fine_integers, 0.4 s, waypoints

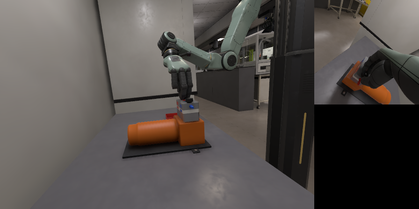R 443 391 182, -1 0 -100, -39 92 0, 20, tips 18 36 149, 31 75 150, 8 75 151, -13 48 80. Camera 391 964 260, 27 -94 -19, -96 -26 -10
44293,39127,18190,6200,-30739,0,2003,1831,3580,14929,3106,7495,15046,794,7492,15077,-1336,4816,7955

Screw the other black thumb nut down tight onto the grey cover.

44164,39032,18221,-4166,-31117,-99,319,2124,5478,14342,2907,6605,14692,710,6610,14594,-1339,4879,7407
